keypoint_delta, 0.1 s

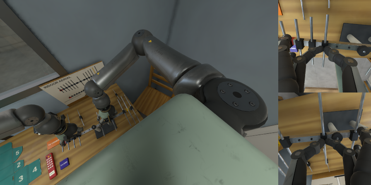R -197 625 204, -7 100 -3, -87 -7 -49, 0, tips 0 -8 143, 23 77 145, 0 8 146, -23 79 145. L -387 625 95, -5 100 -1, 87 5 49, 0, tips 0 7 143, 23 -79 145, 0 -10 146, -23 -78 145. Base. Camera 762, 0 84 54, 100 0 0

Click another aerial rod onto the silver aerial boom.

R500515502502500498502501498t500517492i500500500m500471484r500500499 L498515500502500498502501498t500484491i500500500m500531483r500500500 B500500500
